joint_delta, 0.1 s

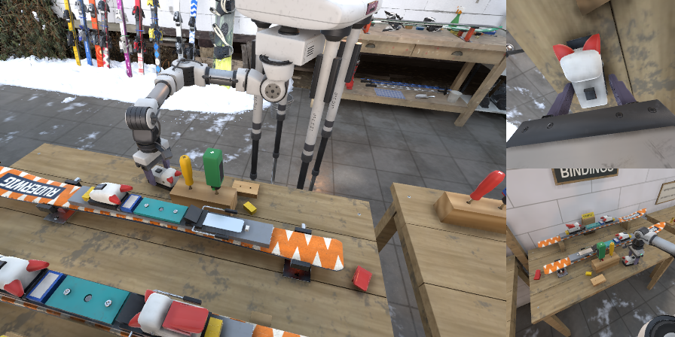R joints 66 94 -89 99 -85 90 -68, 738 -142 32, 0 0 -100, 98 20 0, 65. Torso joints 604. Base. Camera 1037 445 604, -61 -41 -67, -58 82 3

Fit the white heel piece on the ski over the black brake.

R499498497500497498500464 B500500500
